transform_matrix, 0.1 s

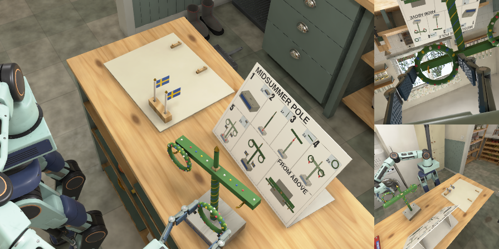R 338 -570 269, 97 26 -1, -26 97 1, 89. Base. Camera 86 -904 1168, 31 53 -79, 87 -49 1
matrix: -0.015 -0.260 0.966 0.338 0.009 0.966 0.260 -0.570 -1.000 0.013 -0.012 0.269; gripper: 0.089
base: 0.000 0.000 0.000

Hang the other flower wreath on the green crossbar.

matrix: 0.002 -0.245 0.970 0.362 0.013 0.970 0.244 -0.587 -1.000 0.012 0.006 0.276; gripper: 0.083
